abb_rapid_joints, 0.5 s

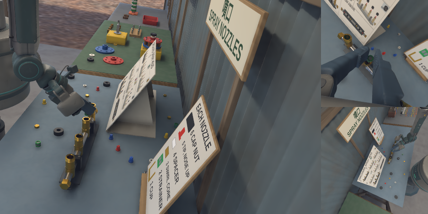R joints 59 54 128 108 47 -12, 396 -279 956, 70 19 -69, 35 -93 10, 15. Torso joints 373. Base. Camera 349 -1113 1460, 29 83 -48, 96 -24 16
MoveAbsJ [59.5,54.2,128.4,108.2,47.4,-11.8], vmax, fine, tool0;
g_MoveTo 14.9;
Set_torso [373.0];
Set_base [0.0,0.0,0.0];

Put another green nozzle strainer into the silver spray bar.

MoveAbsJ [59.7,57.1,127.1,109.4,47.8,-13.9], vmax, fine, tool0;
g_MoveTo 9.6;
Set_base [0.0,-0.1,0.0];
